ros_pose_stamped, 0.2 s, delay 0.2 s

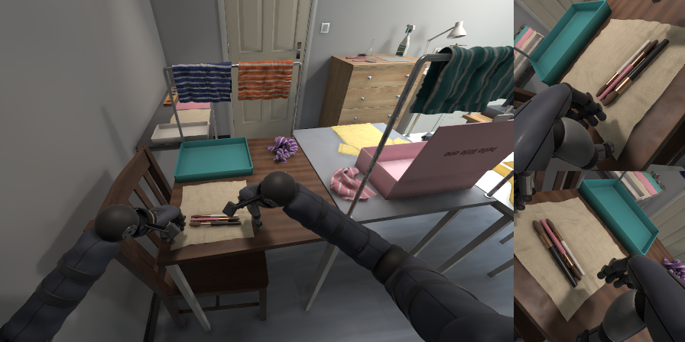R 509 -54 877, 1 0 -100, 94 33 0, 81, tips 15 -1 125, 21 94 125, 4 96 125, -12 95 122, -28 98 105. L 510 172 832, 1 0 -100, -94 35 -1, 30, tips 15 -25 124, 21 -69 125, 4 -69 125, -13 -70 121, -28 -71 110. Base. Head -9 40. Camera 134 -13 1359, 76 -12 -64, -16 -99 0
right_pose: {position: {x: 0.5094, y: -0.0541, z: 0.8768}, orientation: {x: 0.577, y: 0.816, z: 0.001, w: 0.003}}
right_gripper: {position: 0.0814}
right_thumb: {thumb_x: 0.0152, thumb_y: -0.0011, thumb_z: 0.1247}
right_index: {index_x: 0.0209, index_y: 0.0944, index_z: 0.1255}
right_middle: {middle_x: 0.0041, middle_y: 0.0961, middle_z: 0.1252}
right_ring: {ring_x: -0.0124, ring_y: 0.0951, ring_z: 0.1216}
right_little: {little_x: -0.0282, little_y: 0.0982, little_z: 0.1054}
left_pose: {position: {x: 0.5099, y: 0.1720, z: 0.8325}, orientation: {x: -0.570, y: 0.821, z: -0.003, w: 0.004}}
left_gripper: {position: 0.0295}
left_thumb: {thumb_x: 0.0147, thumb_y: -0.0247, thumb_z: 0.1243}
left_index: {index_x: 0.0211, index_y: -0.0692, index_z: 0.1254}
left_middle: {middle_x: 0.0040, middle_y: -0.0693, middle_z: 0.1254}
left_ring: {ring_x: -0.0128, ring_y: -0.0699, ring_z: 0.1214}
left_little: {little_x: -0.0279, little_y: -0.0712, little_z: 0.1097}
base: {forward: 0.0000, left: 0.0000, turn_left: 0.000}
head: {pan: -0.157, tilt: 0.690}

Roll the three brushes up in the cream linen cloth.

right_pose: {position: {x: 0.5110, y: -0.0501, z: 0.8621}, orientation: {x: 0.578, y: 0.816, z: 0.004, w: 0.004}}
right_gripper: {position: 0.0679}
right_thumb: {thumb_x: 0.0152, thumb_y: 0.0052, thumb_z: 0.1247}
right_index: {index_x: 0.0209, index_y: 0.0862, index_z: 0.1254}
right_middle: {middle_x: 0.0041, middle_y: 0.0880, middle_z: 0.1252}
right_ring: {ring_x: -0.0124, ring_y: 0.0870, ring_z: 0.1216}
right_little: {little_x: -0.0277, little_y: 0.0899, little_z: 0.1085}
left_pose: {position: {x: 0.5110, y: 0.1721, z: 0.8282}, orientation: {x: -0.570, y: 0.821, z: -0.002, w: 0.004}}
left_gripper: {position: 0.0293}
left_thumb: {thumb_x: 0.0149, thumb_y: -0.0245, thumb_z: 0.1244}
left_index: {index_x: 0.0210, index_y: -0.0697, index_z: 0.1253}
left_middle: {middle_x: 0.0041, middle_y: -0.0683, middle_z: 0.1254}
left_ring: {ring_x: -0.0130, ring_y: -0.0693, ring_z: 0.1214}
left_little: {little_x: -0.0279, little_y: -0.0714, little_z: 0.1097}
